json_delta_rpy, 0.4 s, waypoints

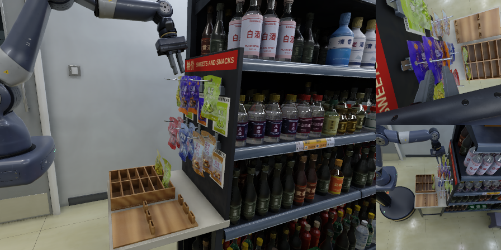R 633 -3 1236, 24 -25 -94, -97 -11 -22, 18. Camera 370 -758 1203, 37 90 -22, 93 -37 3

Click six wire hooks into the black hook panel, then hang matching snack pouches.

{"arm": {"position": {"x": -75.4, "y": 3.8, "z": -20.0}, "rotation": {"roll": 0.3, "pitch": -3.3, "yaw": -5.2}}}
